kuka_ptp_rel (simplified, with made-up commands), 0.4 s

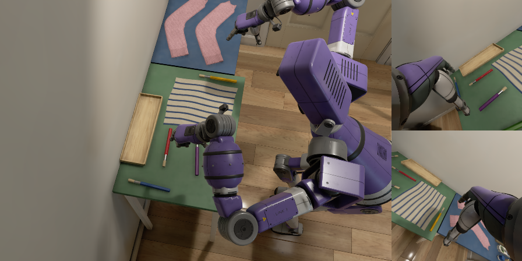R joints 53 108 10 125 101 -73 36, 420 -319 282, 0 1 -100, 100 4 0, 72, tips 15 -12 123, 16 105 124, 6 44 74, -10 40 66. L joints 131 43 -69 112 70 -98 64, 537 122 251, 0 0 -100, -100 0 0, 72, tips 15 12 123, 15 -105 124, 6 -43 74, -10 -40 66. Torso joints 305. Base. Camera 385 613 1402, 11 -42 -90, -98 -21 -2

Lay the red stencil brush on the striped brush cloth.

R: PTP_REL {A1 11.06, A2 -14.78, A3 -19.78, A4 -9.04, A5 -4.34, A6 2.68, A7 -24.00}
L: PTP_REL {A1 0.03, A2 0.10, A3 0.06, A4 0.03, A5 0.06, A6 0.00, A7 -0.05}
L: GRIP(72.0)
